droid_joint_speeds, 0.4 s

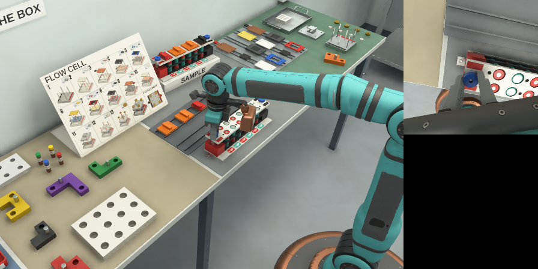R joints -28 -2 107 0 75 165, 565 273 92, 0 0 -100, 68 -73 0, 25. Camera -273 859 1030, 62 -39 -68, -51 -86 3

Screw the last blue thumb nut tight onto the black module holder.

[0.00, 0.00, 0.00, 0.00, 0.00, -0.08, 0.64]
